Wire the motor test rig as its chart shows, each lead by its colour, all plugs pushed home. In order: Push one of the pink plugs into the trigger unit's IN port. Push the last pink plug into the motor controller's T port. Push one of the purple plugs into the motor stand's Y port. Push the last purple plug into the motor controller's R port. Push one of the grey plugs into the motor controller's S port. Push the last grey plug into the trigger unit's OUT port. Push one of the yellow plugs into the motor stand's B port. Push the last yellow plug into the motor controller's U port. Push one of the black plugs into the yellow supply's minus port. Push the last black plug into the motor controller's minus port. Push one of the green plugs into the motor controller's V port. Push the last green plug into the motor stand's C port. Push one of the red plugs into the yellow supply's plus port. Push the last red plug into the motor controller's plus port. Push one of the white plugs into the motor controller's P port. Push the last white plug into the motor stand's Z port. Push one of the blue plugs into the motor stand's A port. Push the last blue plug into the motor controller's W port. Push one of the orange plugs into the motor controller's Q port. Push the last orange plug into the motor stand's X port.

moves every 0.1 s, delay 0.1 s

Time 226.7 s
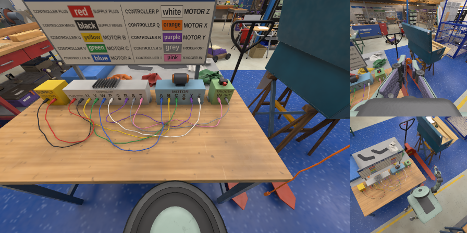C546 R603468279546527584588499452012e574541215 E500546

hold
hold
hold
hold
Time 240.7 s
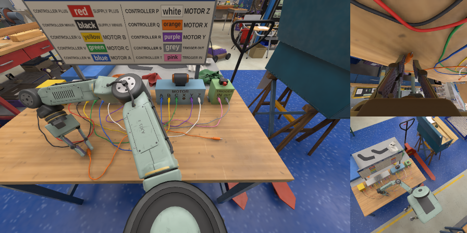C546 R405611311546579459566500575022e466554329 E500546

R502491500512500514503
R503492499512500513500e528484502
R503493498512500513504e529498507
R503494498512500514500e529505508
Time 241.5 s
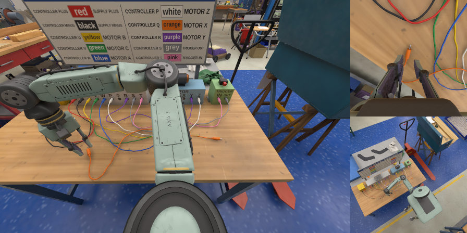C546 R407605310509599492566500575027e490546333 E500546

R501497499505500506500
R501498499503500503500
R501500500501500501500
R500500500
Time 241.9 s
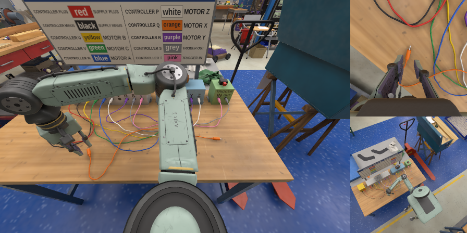C546 R408603310498600502566500575027e495548334 E500546

hold
R500500500
hold
R500501500500501500500
R500503500500503500500
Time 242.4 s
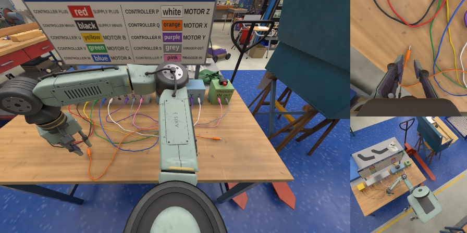C546 R408603310498600502566500575027e495548334 E500546

R499505500500506500500
R498507499500510500500
R498509498500513500497
R499511499500512500500
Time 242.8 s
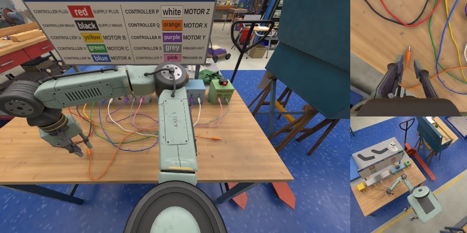C546 R407606309499600502575500566027e495548334 E500546

R500513500500509500500
R500515500500505500500
R500515499500502500500e499503501
R500513499
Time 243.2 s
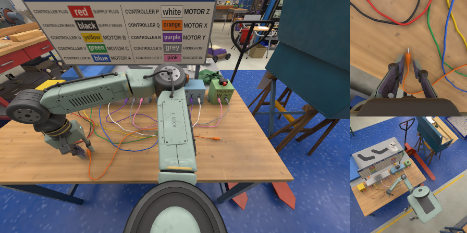C546 R407612309499600502582500557024e494549334 E500546

R500509500
hold
hold
R500502500500500500477
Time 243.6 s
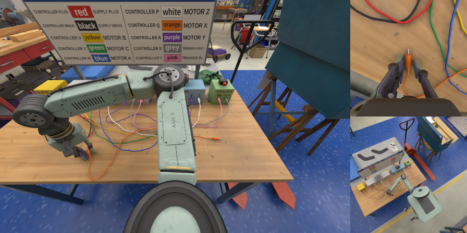C546 R407615309499600502582500557024e494550334 E500546

hold
hold
hold
hold
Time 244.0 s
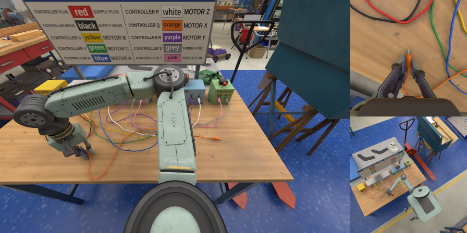C546 R407615309499600502582500557013e494551335 E500546

hold
hold
hold
R503490498501501500500
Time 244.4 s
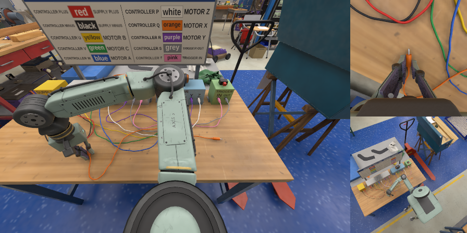C546 R407615309499600502582500557012e494551335 E500546

R505478497501502500500
R505467504500505500500e504498499
R505461516499508499500e507499500
R505462529499511499500
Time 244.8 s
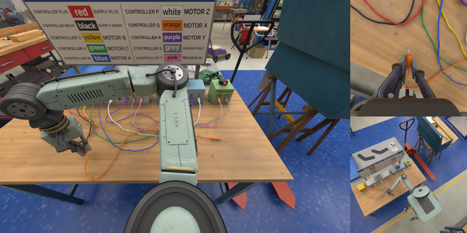C546 R409604310498600502585500552012e496548334 E500546

R505467539500512500500
R505479546501512500500
R505489551500512500500e507498499
R505495554500512499500e505499499
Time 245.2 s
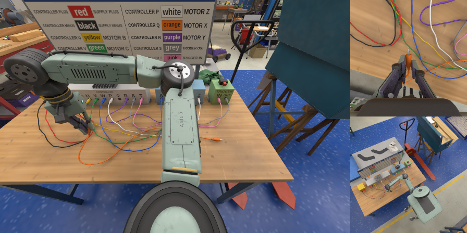C546 R411592328499600502593500536012e500546333 E500546

R505498554501512500500e502501500
R505500554501512500500e499503501
R506502553501511500500e496504502
R506505553501511500500e494506502
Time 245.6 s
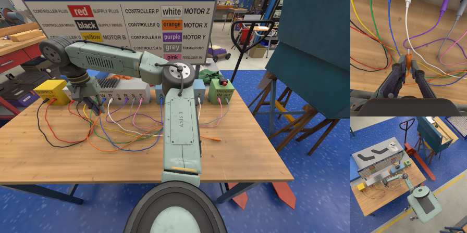C546 R413591352500600501598500518012e500546333 E500546

R507510551501512500500e492508503
R506520541501510500500e495512504
R506528529501507500500e499514505
R504528518501504500500e501513504
